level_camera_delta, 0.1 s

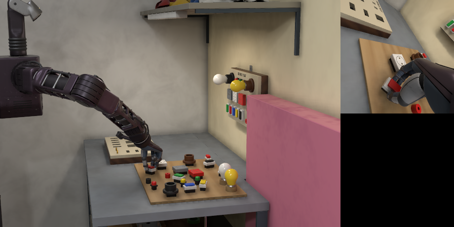R -83 529 1748, 0 100 0, 63 0 77, 20, tips 13 22 104, 20 55 105, 5 54 105, -8 34 53, -17 33 47. Base. Camera 564, 0 18 98, 100 2 0

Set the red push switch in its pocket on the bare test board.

R500491500500500500485t501511497i499495499m499493498r500500499l500500498 B500500500
